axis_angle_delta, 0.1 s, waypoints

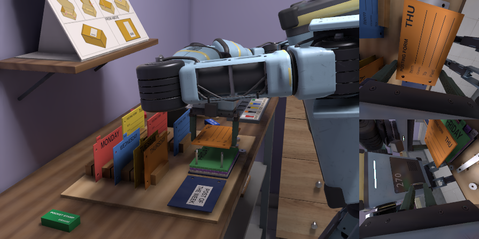R 335 -184 1052, -71 62 -32, 33 -11 -94, 22. L 335 17 946, 0 0 -100, -100 -1 0, 104. Base. Camera 73 1080 1357, 31 -90 -31, -95 -32 0

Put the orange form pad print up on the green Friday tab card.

right position: 0.0 0.0 0.0; rotation: 0.31 0.57 -0.76 0.6
left position: 0.0 1.3 -0.1; rotation: 0.43 0.89 0.12 0.3; gripper: 9.4
base: 0.0 0.0 0.0
